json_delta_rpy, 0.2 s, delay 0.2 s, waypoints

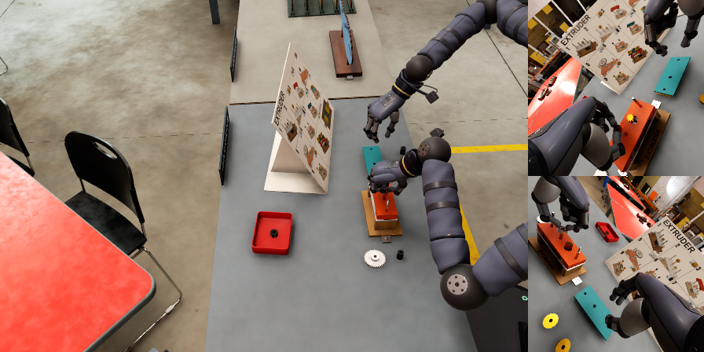R 503 -197 957, 0 0 -100, 83 56 0, 25, tips 15 27 124, 23 67 126, 6 67 126, -10 40 66, -21 39 60. L 474 22 946, 0 0 -100, -96 27 0, 2, tips 18 -34 106, 19 -59 107, 6 -44 74, -10 -40 66, -22 -39 59. Base. Camera 488 973 1923, 23 -68 -70, -96 -25 -7

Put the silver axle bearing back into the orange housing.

{"right": {"position": {"x": -0.7, "y": 0.6, "z": 0.9}, "rotation": {"roll": -0.1, "pitch": 0.0, "yaw": -0.6}, "thumb": {"thumb_x": 0.1, "thumb_y": -0.3, "thumb_z": 0.1}, "index": {"index_x": 0.1, "index_y": 0.2, "index_z": 0.0}, "middle": {"middle_x": 0.0, "middle_y": 0.2, "middle_z": 0.1}, "ring": {"ring_x": -0.1, "ring_y": 0.0, "ring_z": 0.1}, "little": {"little_x": 0.3, "little_y": 0.1, "little_z": 0.1}}, "left": {"position": {"x": 1.4, "y": 2.4, "z": -18.0}, "grip": 0.03, "thumb": {"thumb_x": 0.0, "thumb_y": 1.0, "thumb_z": 1.1}, "index": {"index_x": -0.7, "index_y": -3.2, "index_z": 1.4}, "middle": {"middle_x": 0.3, "middle_y": 0.0, "middle_z": 1.0}, "ring": {"ring_x": 0.0, "ring_y": -0.3, "ring_z": 0.9}, "little": {"little_x": 0.5, "little_y": 0.0, "little_z": 0.0}}, "base": {"forward": 0.2, "left": 0.0, "turn_left": 0.0}}
